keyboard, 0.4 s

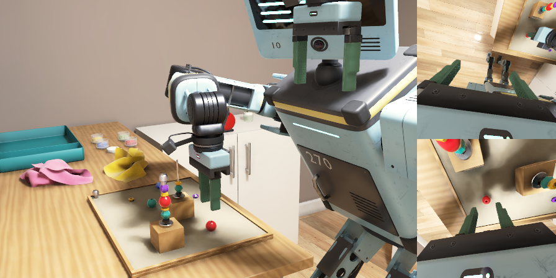R -7 363 860, 1 100 0, -43 0 90, 41. L 189 83 698, 0 100 0, -43 0 90, 110. Base. Camera 445, -1 25 97, 100 3 0

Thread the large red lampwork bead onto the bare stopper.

R> f10
